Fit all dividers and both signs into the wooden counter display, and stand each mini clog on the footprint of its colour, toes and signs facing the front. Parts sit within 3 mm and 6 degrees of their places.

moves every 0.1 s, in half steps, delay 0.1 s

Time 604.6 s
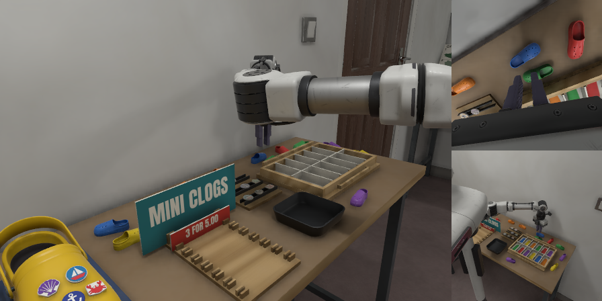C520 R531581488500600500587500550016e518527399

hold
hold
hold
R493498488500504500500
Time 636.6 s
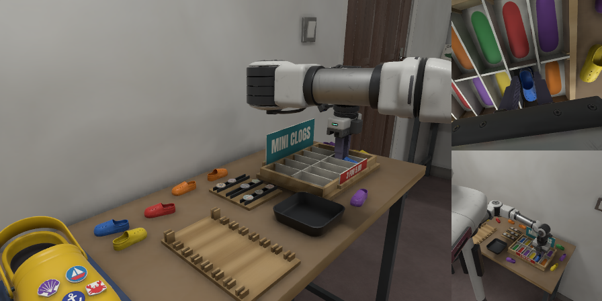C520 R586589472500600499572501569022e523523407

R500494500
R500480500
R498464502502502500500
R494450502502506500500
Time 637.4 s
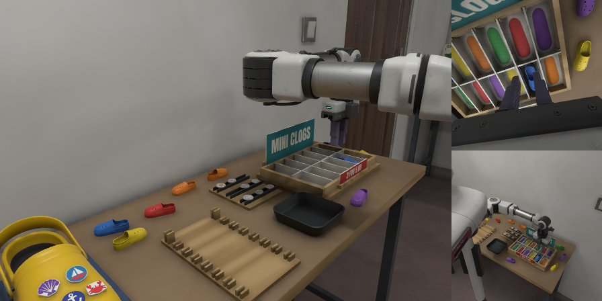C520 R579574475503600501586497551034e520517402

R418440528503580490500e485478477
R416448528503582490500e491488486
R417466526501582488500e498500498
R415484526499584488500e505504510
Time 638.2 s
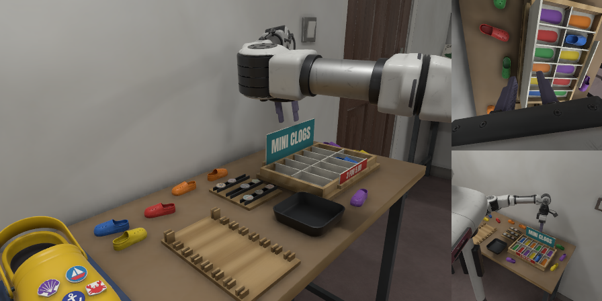C520 R546563486516598489583480447034e521516403

R472538509498530498500
R478560507498524500500
R482576505498518500500
R486576503500512500500e506534508
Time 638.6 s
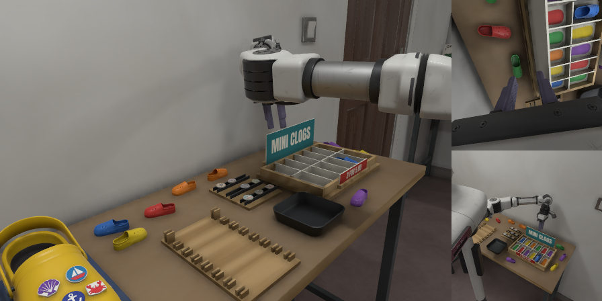C520 R540572487516598484569478431034e523522406

R492562504500506500500e504524502
R496542502500502500500
R500520500
R500508500
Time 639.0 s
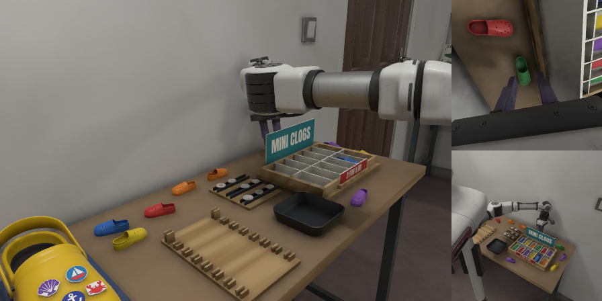C520 R539584488515597483566477429034e523526407

hold
R500500500
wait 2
R500510500
R500522500500502500500
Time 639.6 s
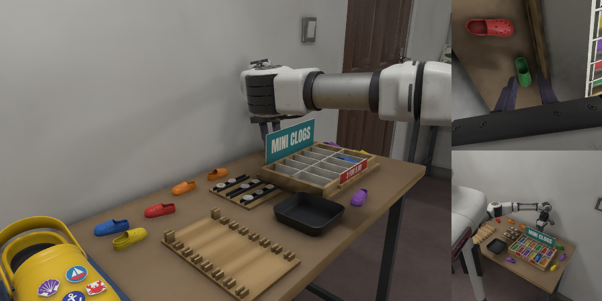C520 R539584488515597483566478429034e523526407

R500532500
R500534500
R500534500502500500500
R498530504504500502500
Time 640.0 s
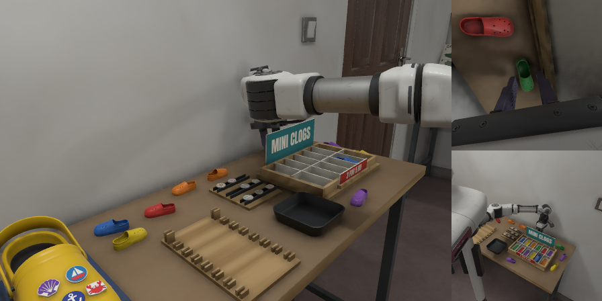C520 R539591488515597483566477428034e524530407

R491520510506500506500
R485506515510500509500
R483500517511500511500e494488496
R483500519513500513500
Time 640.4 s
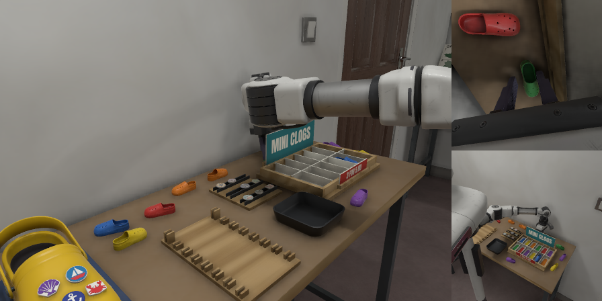C520 R537594490511599488566484427034e523530406

R493498518513498513500
R503496514511494511500
R511496511510494509500
R512496509508496506466
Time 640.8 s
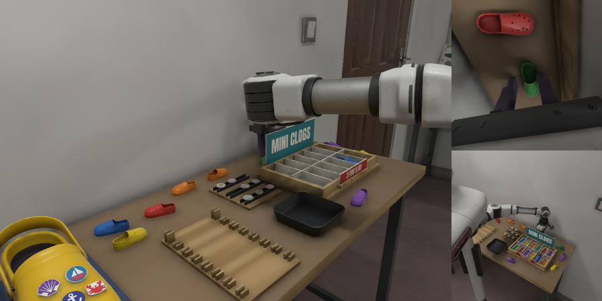C520 R536593493503600497569496428034e522529405

R508496504
hold
R500500500500498500500
hold
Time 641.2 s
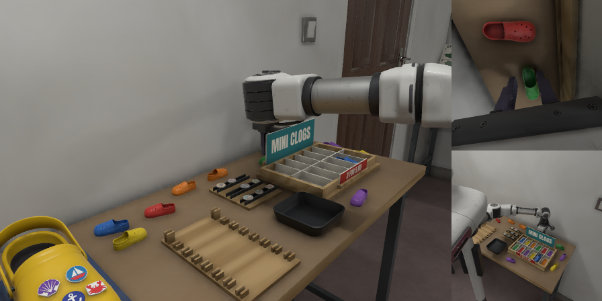C520 R537593494501600500570499429023e522529405

hold
R500500500
R500488500
R500474500
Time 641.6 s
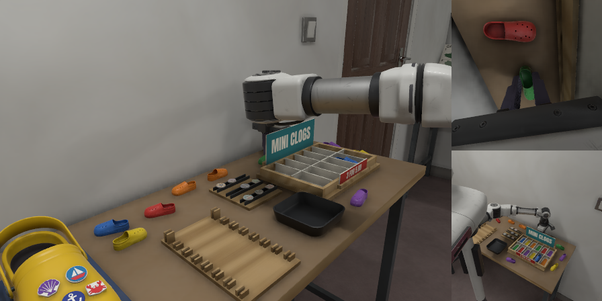C520 R537593494501600500571499429020e522528405

R500454500
R500440498e496468500
R502432496500498500500e494458496
R503428490500494500500
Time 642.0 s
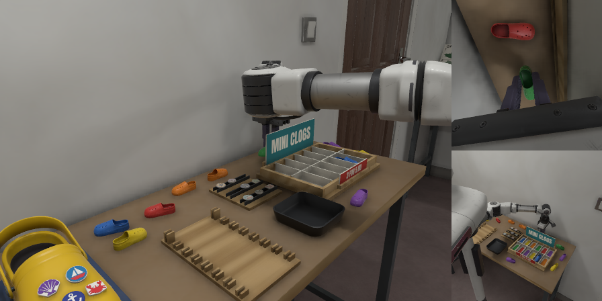C520 R537582494501600500571500429020e521522404

R507420478500482500500
R512412463498468500500
R515420445498454500500
R520436431500444500500e469464446
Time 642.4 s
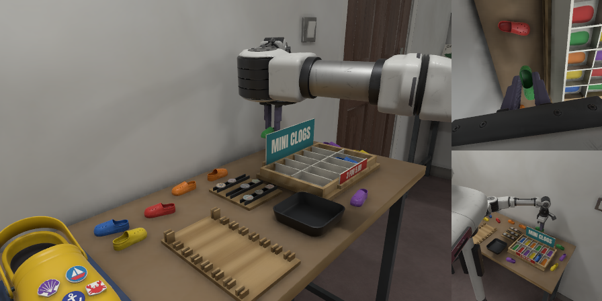C520 R539565488500600500582500442020e517515399

R522462417500432500500
R527488405498422498500
R527516401498418498500e464508424
R527534403498418498500e468510424
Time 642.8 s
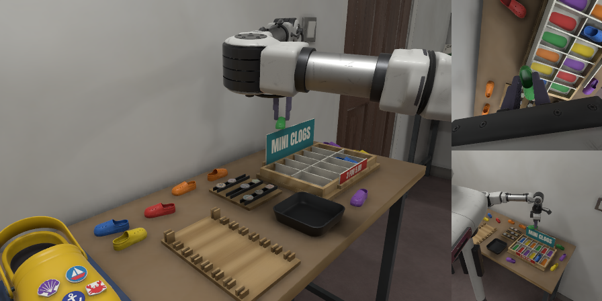C520 R544559470500600500599500489020e510512384

R527550405498422498500
R527560409498426498500
R524562417500430498500
R522558425500438498500
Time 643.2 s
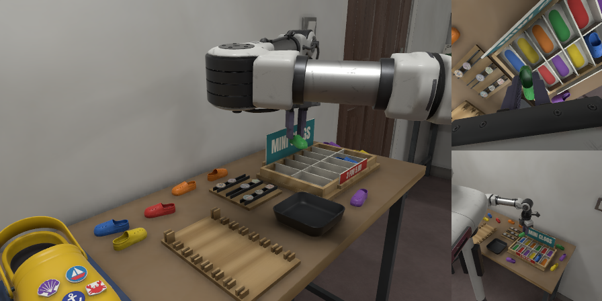C520 R549569451500600500590500543020e505518370

R517550445498454498500e490520455
R510542464498470500500
R505532484500486500500
R502526494500496500500
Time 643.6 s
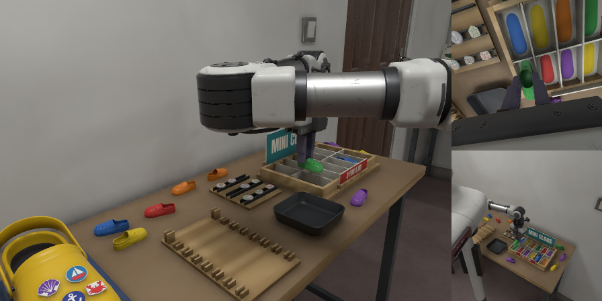C520 R552579441500600499573500568020e504522363

R500514500
hold
R500500500
hold
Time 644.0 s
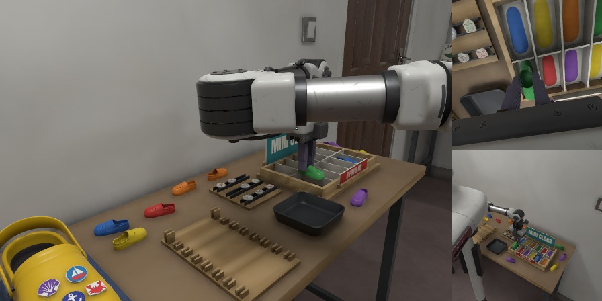C520 R552582440500600500573500569020e504523363

R500502500
R500510500
R502520498
R502526498
R502528498
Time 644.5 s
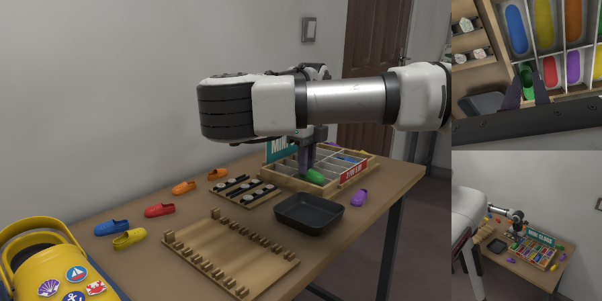C520 R552585440500600500573500568020e504525363

R500524498500498500500
R500518500500498500514
R500512500500500500509
hold
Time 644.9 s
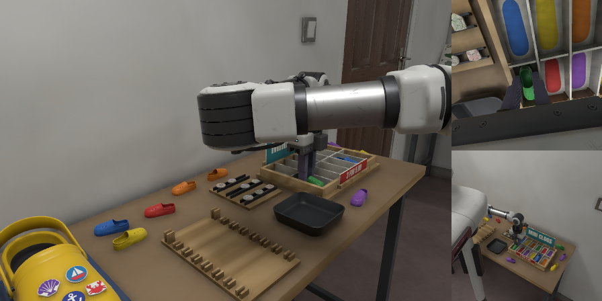C520 R553589440501600499572500569020e504527363

hold
hold
hold
hold
R498502500500500500497
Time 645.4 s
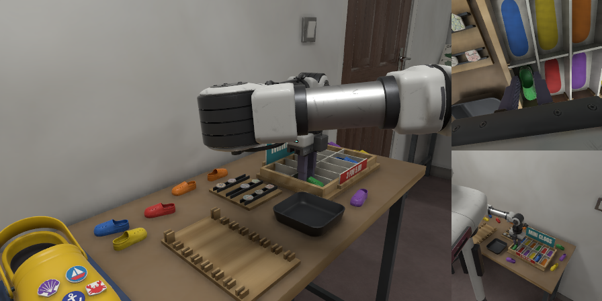C520 R553589440501600500573500569025e504527363

hold
R500494500
R500484500
R502470500
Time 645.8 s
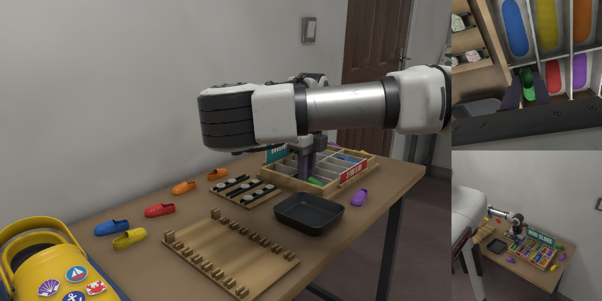C520 R552589440501600500573500569022e504527363

R504458498500502500500e498472502
R510458497500514500512
R524470491500532500500
R539484484500550500500
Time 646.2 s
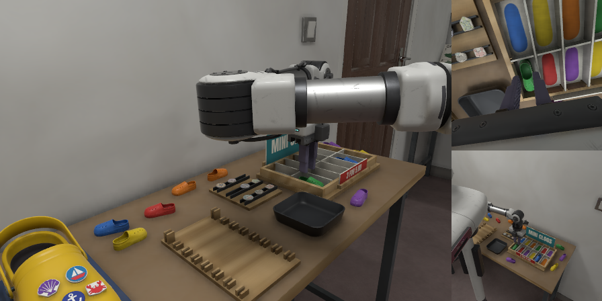C520 R554581439500600500577500564023e504522363

R549496478500566500500
R555502477500576500500e505498520
R559502477500580500500e507494526
R561502475500580500500e508496530
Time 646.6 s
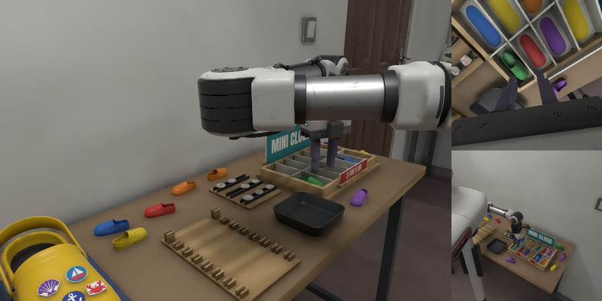C520 R564580435500600500598500520034e504521367

R561502475500580500500e507502528
R557502475498576500500e508502532
R553502479498572500500e506496532
R547506482500560500500
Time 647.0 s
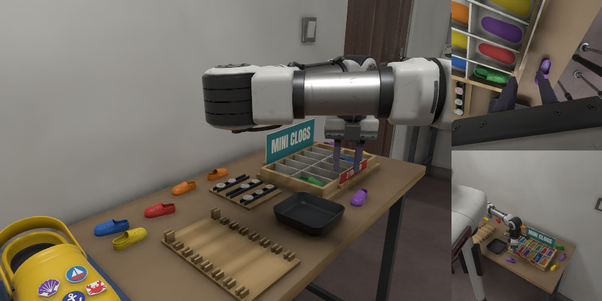C520 R577580430500600499593500464034e506521374

R537508486500546498500
R522512491500530500500
R510518495500514500500
R502514500
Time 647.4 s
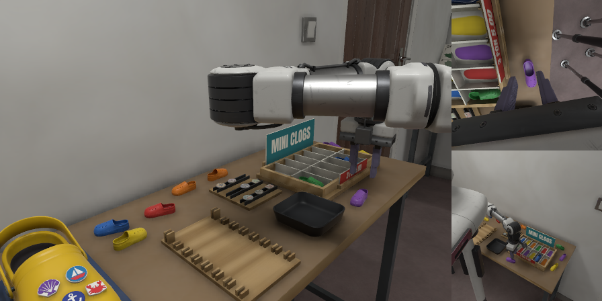C520 R583582427500600500578500438034e507523377

R500508500
hold
hold
hold
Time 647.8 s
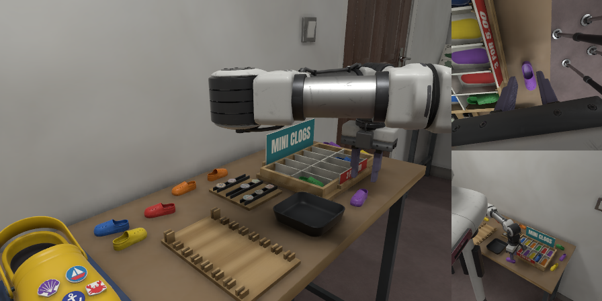C520 R584584427500600500578500437034e507523377

R498510500
R500522498500502500500
R500532498
R500536498
R500532500
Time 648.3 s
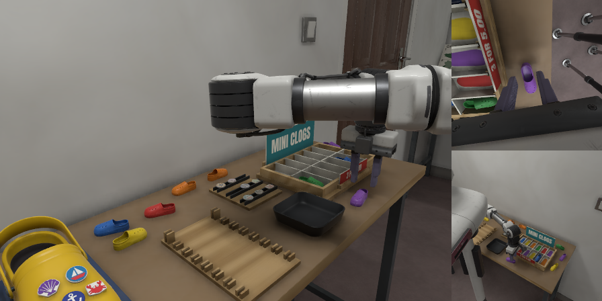C520 R584589427500600500577499437034e507527377

R500522500500500500466
R500512500
hold
hold
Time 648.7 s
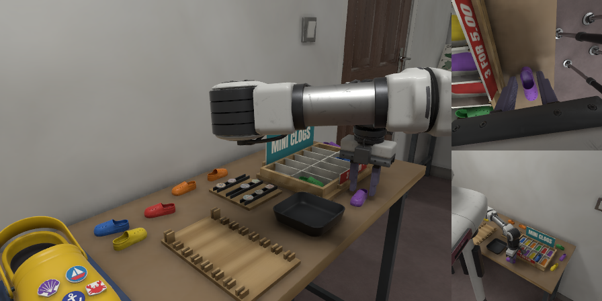C520 R584593427500600499577499437034e507528377

hold
hold
R500498500
R500488500
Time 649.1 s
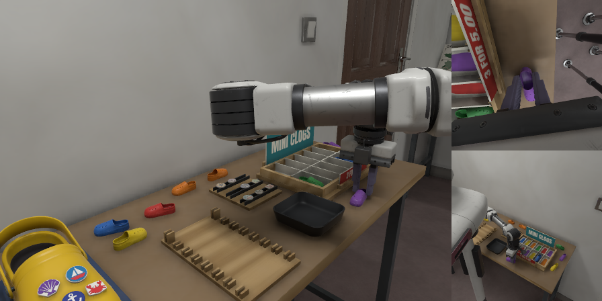C520 R584593427500600500577499437020e507528377

R500474500
R500456500
R500442500e500468502
R500440502500496500500e496462500
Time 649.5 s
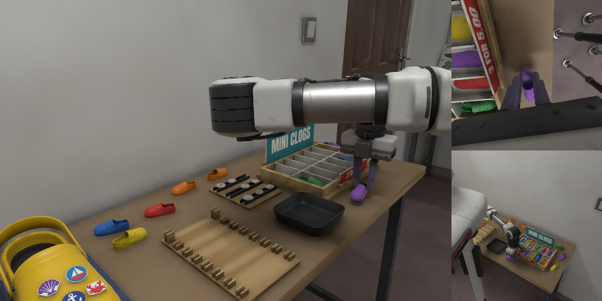C520 R584586427500600500577500437020e507524377

R498448506500490500500
R491466518498474500500
R484480533500456500500
R478494545500438500500
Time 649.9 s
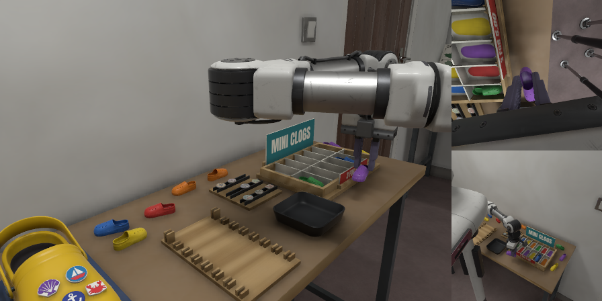C520 R582576429500600499585499448020e507519378

R473500555500424500500
R471502561500418500500e505496516
R471502561502418500500e505496516
R471502559502418500500e505494514
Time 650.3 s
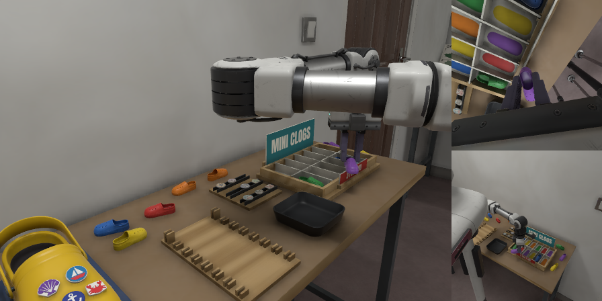C520 R577576441500600499600500500020e508519381

R473504557500420500500
R473504553500426500500
R476502547502436500500
R484510533502452500500
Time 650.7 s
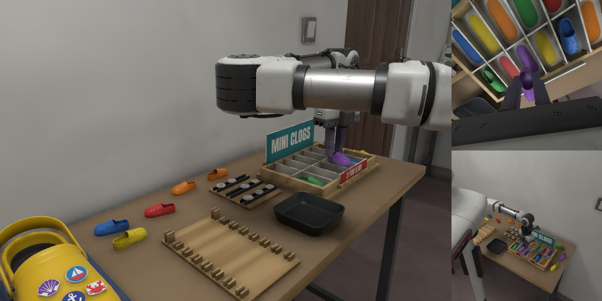C520 R571577452501600499585500553020e510520385

R491516522500470500500
R495522510500486500500e500504506
R498522504
hold
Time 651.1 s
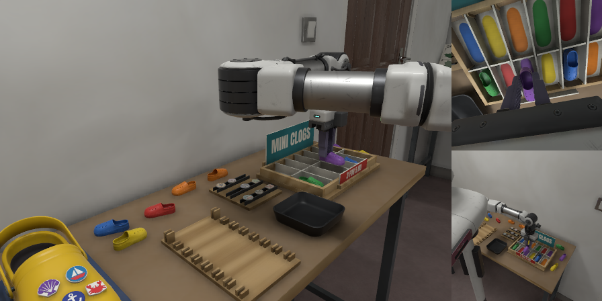C520 R569580456501600499573500569020e511521387

R500506500500500500500
R500500500
hold
R500500500
R500510500
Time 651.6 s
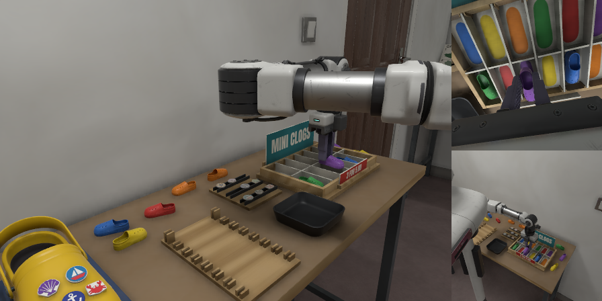C520 R569582457501600500573500569020e511521386

R500522498
R500528498500498500500
R500526500
R500524500
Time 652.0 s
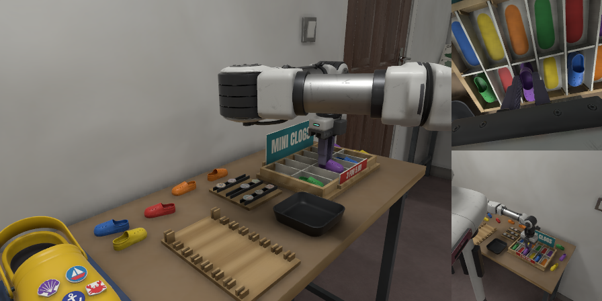C520 R569586456500600500572500569020e511524386

R500518500500500500514
R500512500500500500508
hold
R500502500
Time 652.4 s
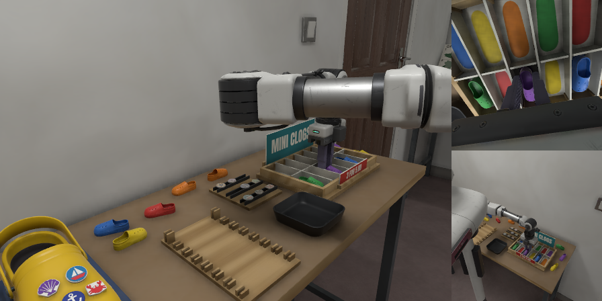C520 R569589456501600500572500569020e511526386

hold
hold
hold
hold
R500500500500500500497
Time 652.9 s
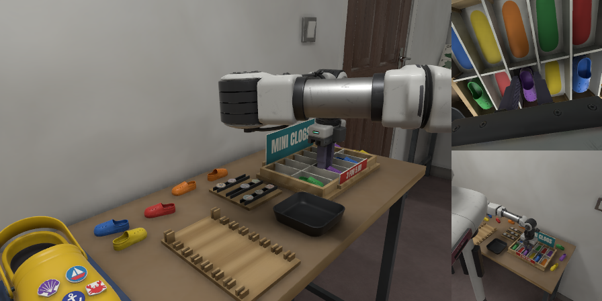C520 R569589456501600500572500569025e511526386

hold
R500494500
R500484500
R500468502e498476506
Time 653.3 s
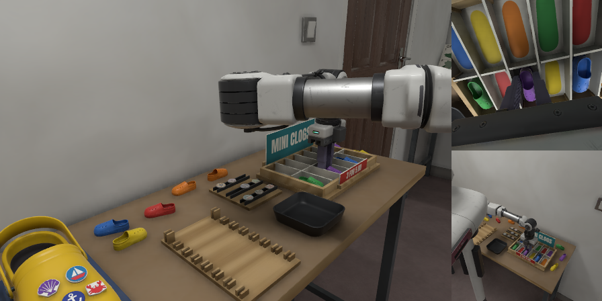C520 R569589456501600500572500569022e511525386

R498452506
R491440522500504500512
R482440545500506500500
R475442567498508500500
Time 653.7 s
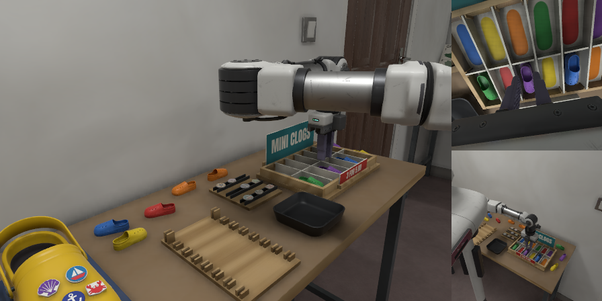C520 R568578459501600500573500568022e512519389

R470444579500508500500
R466446582500510500500e528466545
R466450584500510500500
R465460590502510502500
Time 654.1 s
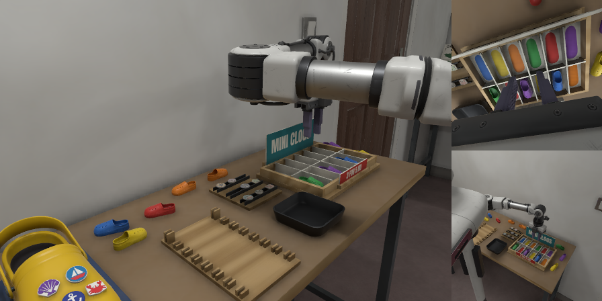C520 R561567476501600499578500563034e517513399

R463480594502512502500
R461508592500512500500
R465538588500510500500
R468560580502508502500
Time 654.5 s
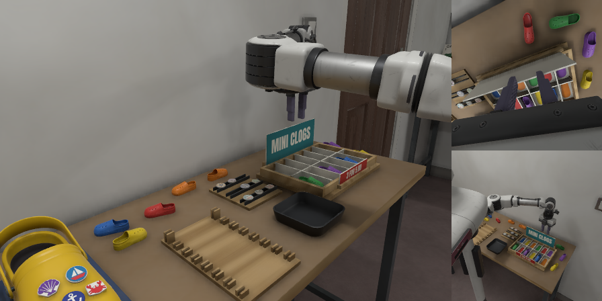C520 R554564495501600498583500556034e527514411

R470570573502508502500e549528551
R475568561502508502500e546524540
R482562547502506500500
R486550531
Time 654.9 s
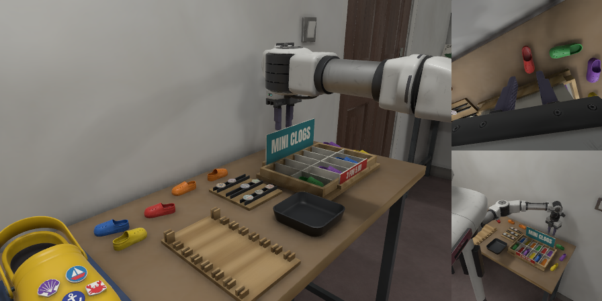C520 R549578509501600499586500552034e537520421

R493536516502502502500
R498522506
hold
hold
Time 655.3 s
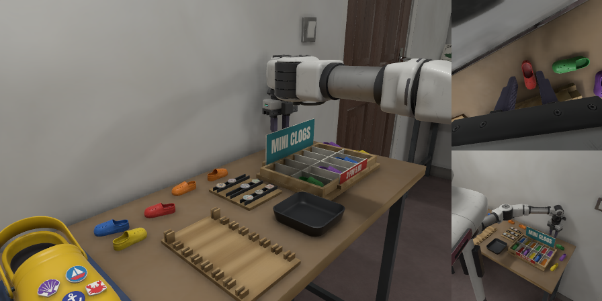C520 R547584512500600499586500550034e539523422

hold
R500512500
R500524500
R502534500500500498500
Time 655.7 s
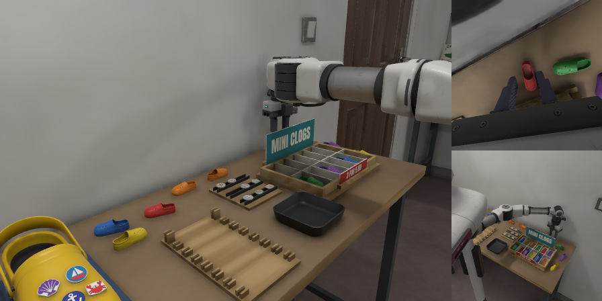C520 R547586512500600500586500550034e539524422

R500536500
R500532500
R500524500
R500512500
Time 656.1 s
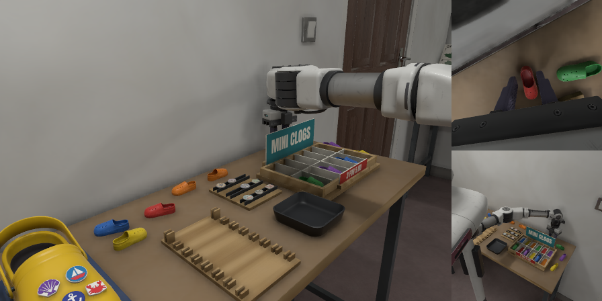C520 R547593512501600500586499550034e540528422

R500504500
hold
R500500500500502500466
hold
R500500500500500500500
